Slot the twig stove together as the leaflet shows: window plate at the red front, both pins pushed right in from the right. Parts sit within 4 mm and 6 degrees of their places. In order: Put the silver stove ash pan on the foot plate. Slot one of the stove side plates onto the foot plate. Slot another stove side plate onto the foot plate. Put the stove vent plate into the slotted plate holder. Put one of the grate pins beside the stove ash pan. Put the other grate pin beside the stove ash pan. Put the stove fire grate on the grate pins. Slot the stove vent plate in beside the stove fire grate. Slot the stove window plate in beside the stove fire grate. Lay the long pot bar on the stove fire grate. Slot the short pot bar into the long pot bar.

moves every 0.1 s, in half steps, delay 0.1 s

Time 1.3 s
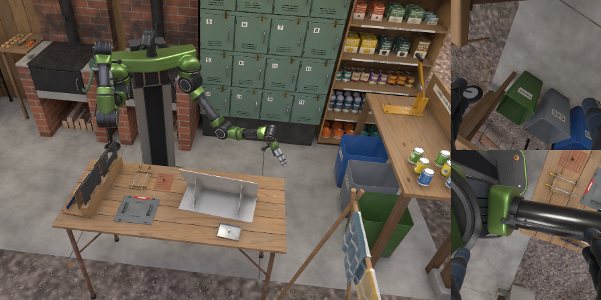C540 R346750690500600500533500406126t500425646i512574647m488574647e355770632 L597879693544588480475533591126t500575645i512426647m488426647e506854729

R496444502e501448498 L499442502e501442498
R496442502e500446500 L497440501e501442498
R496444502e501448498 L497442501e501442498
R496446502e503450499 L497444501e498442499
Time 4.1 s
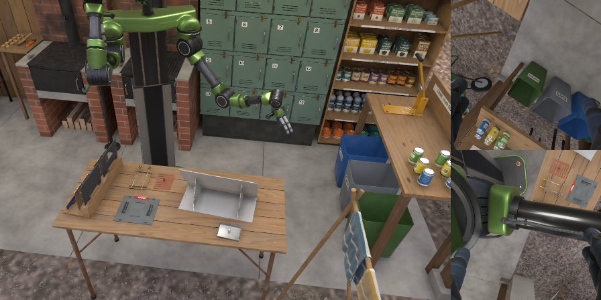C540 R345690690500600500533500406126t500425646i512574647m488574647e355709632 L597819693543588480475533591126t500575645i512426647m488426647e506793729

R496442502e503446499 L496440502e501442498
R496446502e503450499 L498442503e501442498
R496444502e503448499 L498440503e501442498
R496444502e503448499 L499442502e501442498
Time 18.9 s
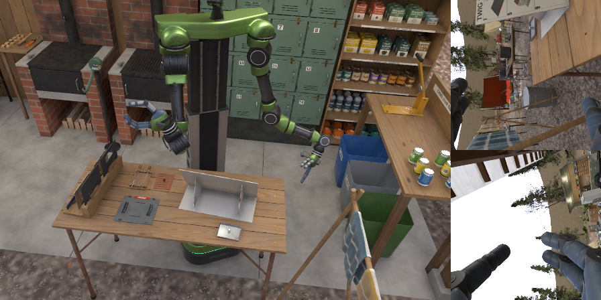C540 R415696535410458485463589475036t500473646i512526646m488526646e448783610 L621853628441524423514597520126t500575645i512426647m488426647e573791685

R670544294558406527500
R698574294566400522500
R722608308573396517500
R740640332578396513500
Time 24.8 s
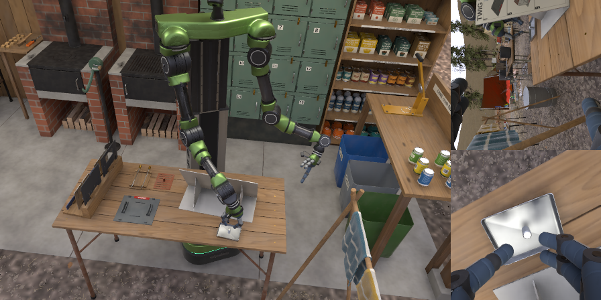C540 R518875549490599505412489546027t500478646i512522646m488522646e463787622 L621853628441524423514597519126t500575645i512426647m488426647e573791685

R496552502t500506500i500495500m500495500
R495554504t500506500i500495500m500495500
R496546502t500506500
R496538502t500506500i500495500m500495500
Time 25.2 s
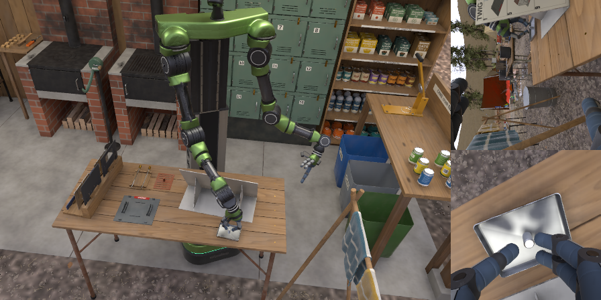C540 R518883550491599505412490546014t500485646i512517646m488517646e465785619 L621853628441524423514597520126t500575645i512426647m488426647e573791685

Rt500506500i500495500m500495500
Rt500506500
R496504502t500504500i500499500m500499500
Rt500503498i500498499m500498499
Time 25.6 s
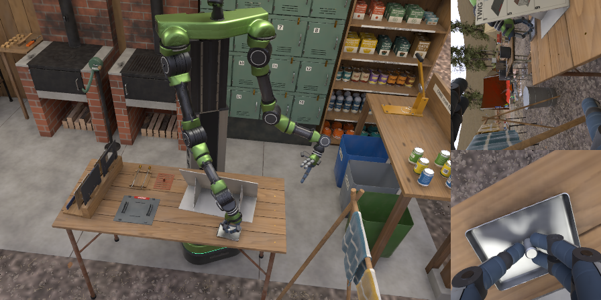C540 R518886550491599505412490546005t500491646i512513647m488513647e467784617 L621853628441524423514597520126t500575645i512426647m488426647e573791685

Rt500506496i500495498m500495498
Rt500509495i500492497m500493497
Rt500508496i500493497
Rt500508496
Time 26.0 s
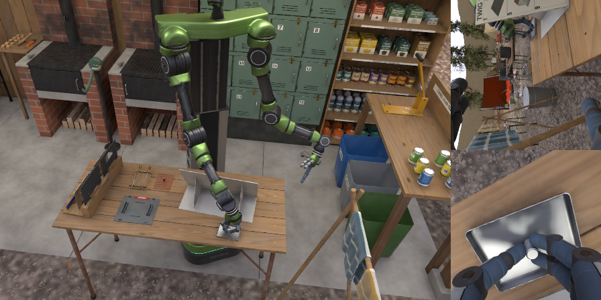C540 R518887550491599505412490546003t500492645i512512646m488512646e467784617 L621853628441524423514597520126t500575645i512426647m488426647e573791685

Rm500494498
R497496501
R499486502
R497474501
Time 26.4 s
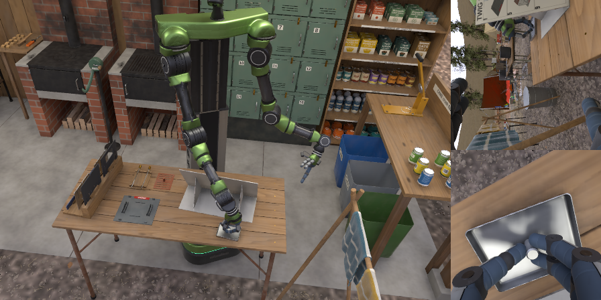C540 R518887550491599505412490546002t500493644i512512646m488512646e467784617 L621853628441524423514597520126t500575645i512426647m488426647e573791685

R499464502
R497462501
R497470501
R497480501
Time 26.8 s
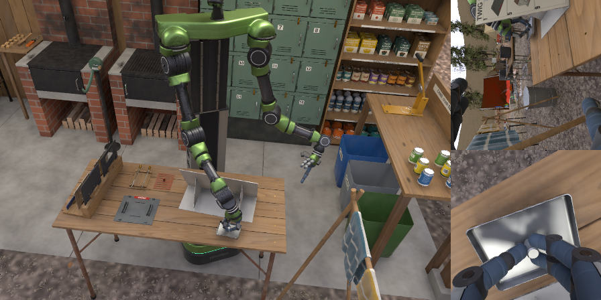C540 R518882550491599504412490546001t500494644i512512646m488512646e465785620 L621853628441524423514597519126t500575645i512426647m488426647e573791685

hold
hold
hold
hold
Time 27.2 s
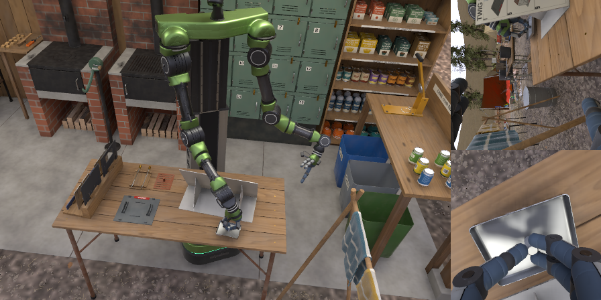C540 R518881550491599505412490546001t500494644i512512646m488512646e464786621 L621853628441524423514597520126t500575645i512426647m488426647e573791685

R485488505
R468480511500498500500
R435472520
R404470529500496500500
R378472535
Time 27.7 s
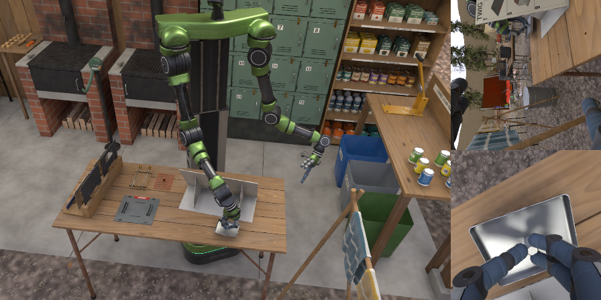C540 R514879551491599504412490546001t500494644i512512646m488512646e461788624 L621853628441524423514597520126t500575645i512426647m488426647e573791685

R363474540500496500500
R356478541
R354482540500496500500
R355486538
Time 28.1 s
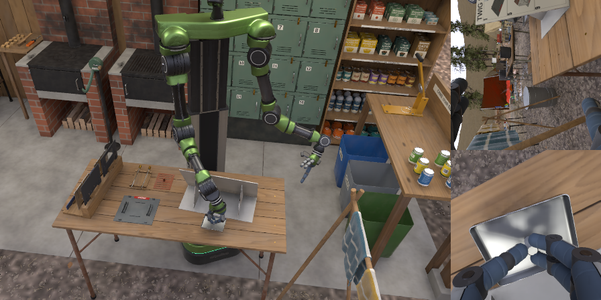C540 R492874557491600504411490544001t500494644i512512646m488512646e447794641 L621853628441524423514597519126t500575645i512426647m488426647e573791685

R355488538502496501500
R353490537
R353490537502496501500
R351492536
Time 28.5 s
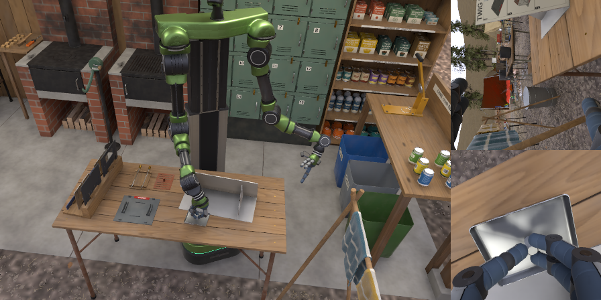C540 R472873562491600504410490542001t500494644i512512646m488512646e443794649 L621853628441524423514597519126t500575645i512426647m488426647e573791685

R353494537499496502500
R353496537
R353498537501496503500
R352500538
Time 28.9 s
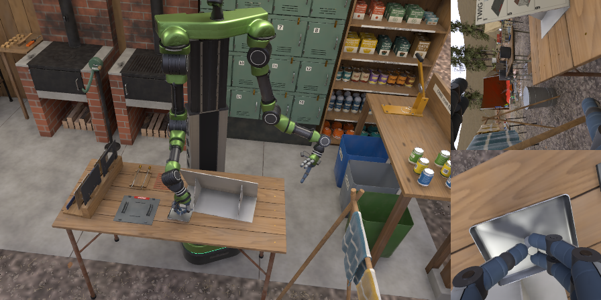C540 R450872567491600504409491541001t500494644i512512646m488512646e443794656 L621853628441524423514597519126t500575645i512426647m488426647e573791685

R352500538
R352502538502496501500
R351504540
R353506541
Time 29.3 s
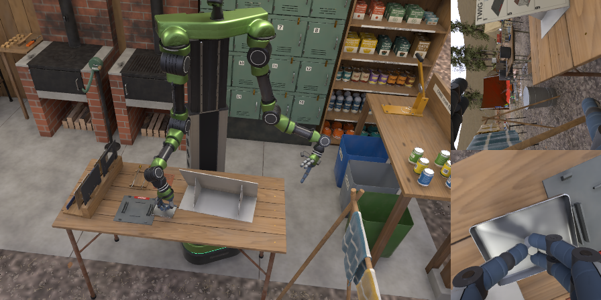C540 R425872574491600504408490539001t500494644i512512646m488512646e444794656 L621853628441524423514597520126t500575645i512426647m488426647e573791685

R354508544501496503500
R358514544
R365516541501496503500
R389520535502496501500
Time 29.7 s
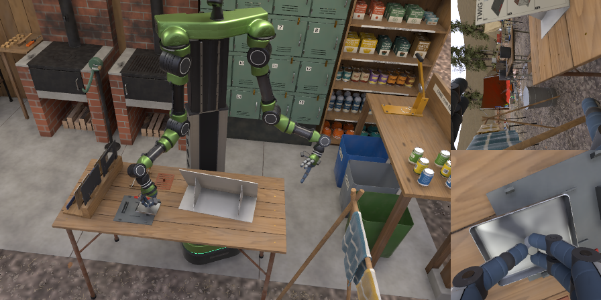C540 R403874580491600504408490537001t500494644i512512646m488512646e440794651 L621853628441524423514597520126t500575645i512426647m488426647e573791685

R418520526
R451516516
hold
R491502504
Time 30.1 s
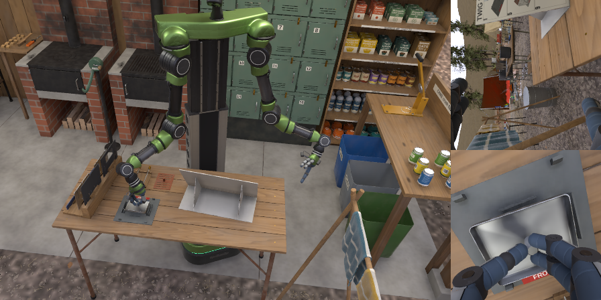C540 R390877584491600504407490536001t500494644i512512646m488512646e436794647 L621853628441524423515597520126t500575645i512426647m488426647e573791685

hold
hold
hold
hold
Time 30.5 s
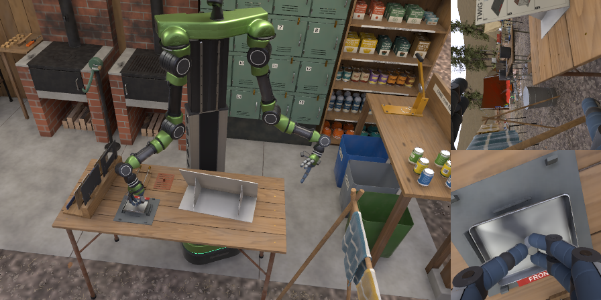C540 R390877584490599504407489536001t500494644i512512646m488512646e436794647 L621853628441524423514597520126t500575645i512426647m488426647e573791685

R501500503
R502500501
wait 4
R502502501499496502500
R503506502499494502500
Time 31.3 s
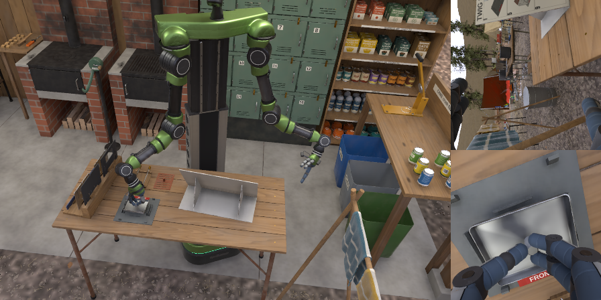C540 R390877584490599504407489536001t500494644i512512646m488512646e436794647 L621853628441524423514597520126t500575645i512426647m488426647e573791685

R506514501501492503500
R506518501501494503500
R504522500
R502522501
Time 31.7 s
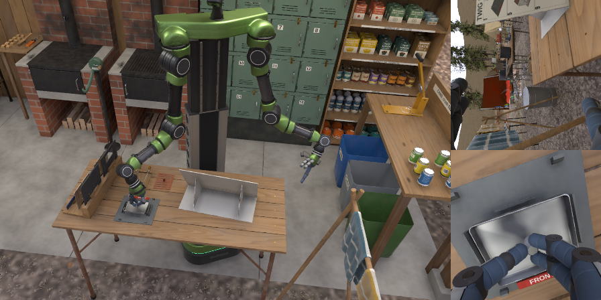C540 R391879584489599504406488533001t500494644i512512646m488512646e436794647 L621853628441524423514597520126t500575645i512426647m488426647e573791685

R500522500
R501518503
R499512502
hold
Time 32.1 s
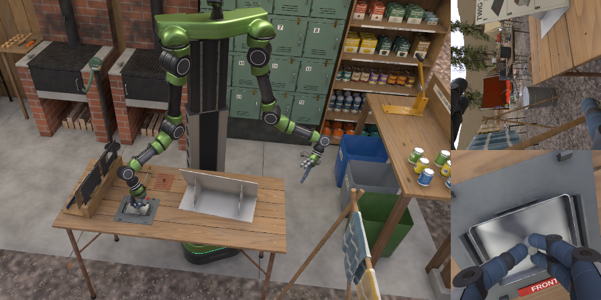C540 R391883584489599504406488532001t500494644i512512646m488512646e436794646 L621853628441524423514597520126t500575645i512426647m488426647e573791685

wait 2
Rt500506498i500494498
Rt500501499i500498499m500497498
Rt500492501i500504500m500503500
Rt500486502i500508501m500508501
Rt500485502i500509501m500508501
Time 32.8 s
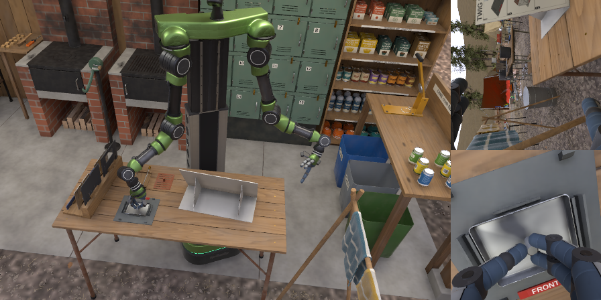C540 R391884584488599504406488532003t500492644i512512646m488512646e435794646 L621853628441524423514597520126t500575645i512426647m488426647e573791685

Rt500491501i500509501m500508501
Ri500505500
Ri500501500m500501500
Ri500499500
